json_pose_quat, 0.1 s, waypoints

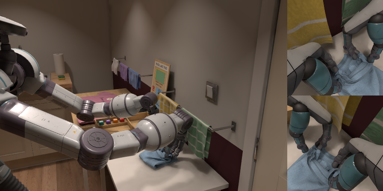R 837 -21 853, -43 1 -90, 69 65 -32, 29, tips 22 33 153, 30 83 154, 6 82 154. L 805 88 856, -29 -30 -91, -95 -1 31, 29, tips 22 -33 153, 29 -82 155, 6 -82 155. Base. Camera 564 -1111 1543, 12 94 -31, 99 -13 -1
{"right": {"position": [0.837, -0.021, 0.853], "rotation": [0.204, -0.410, -0.885, 0.089], "gripper": 0.029, "thumb": [0.022, 0.033, 0.153], "index": [0.030, 0.083, 0.154], "middle": [0.006, 0.082, 0.154]}, "left": {"position": [0.805, 0.088, 0.856], "rotation": [0.215, 0.711, -0.670, -0.004], "gripper": 0.029, "thumb": [0.022, -0.033, 0.153], "index": [0.029, -0.082, 0.155], "middle": [0.006, -0.082, 0.155]}, "base": [0.000, 0.000, 0.000]}

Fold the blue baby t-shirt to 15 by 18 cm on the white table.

{"right": {"position": [0.837, -0.021, 0.860], "thumb": [0.022, 0.034, 0.153]}, "left": {"position": [0.805, 0.088, 0.867], "rotation": [0.213, 0.712, -0.670, -0.002], "thumb": [0.021, -0.033, 0.153], "index": [0.029, -0.083, 0.154], "middle": [0.006, -0.082, 0.154]}}
